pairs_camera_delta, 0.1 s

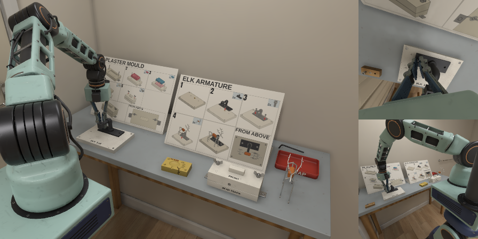R -343 19 1185, -2 88 47, 100 -1 7, 8. Camera 636, 2 -88 -48

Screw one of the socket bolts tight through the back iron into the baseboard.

position x=+0 y=-1 z=+0 rotation rx=+0.1 ry=+0.0 rz=-0.1 grip=+10
